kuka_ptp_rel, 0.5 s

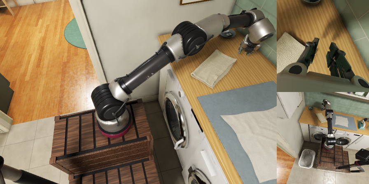R joints 76 58 41 25 55 -47, 485 -916 978, 44 -35 -83, -63 -78 0, 34. Camera -171 -160 1639, 61 -8 -79, -21 -98 -6

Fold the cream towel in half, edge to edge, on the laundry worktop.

PTP_REL {A1 -0.28, A2 -0.86, A3 1.56, A4 0.23, A5 -0.20, A6 -1.04}
GRIP(33.8)
